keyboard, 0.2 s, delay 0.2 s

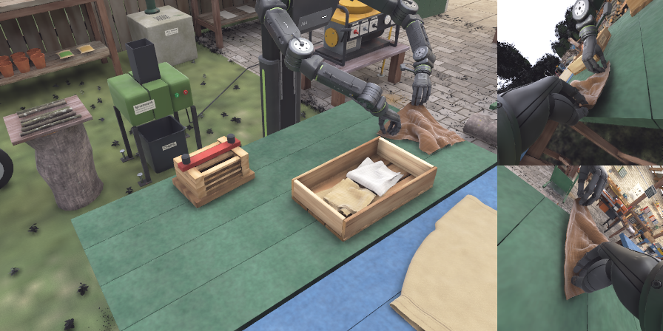R 467 845 1292, 1 100 0, 96 -2 27, 6, tips 13 31 104, 18 50 105, 3 50 105, -11 51 102, -23 53 92. L 613 808 1433, -12 93 -36, 29 38 88, 0, tips 15 -37 102, 20 -47 105, 4 -45 104, -11 -40 102, -23 -42 92. Base. Camera 858, -4 60 80, 100 6 0

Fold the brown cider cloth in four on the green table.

R> a1 r8 e1 l1 x6 thumb -1 -6 2 index 0 1 1 ring 0 3 0 little 0 3 0 L> a1 r5 s1 i1
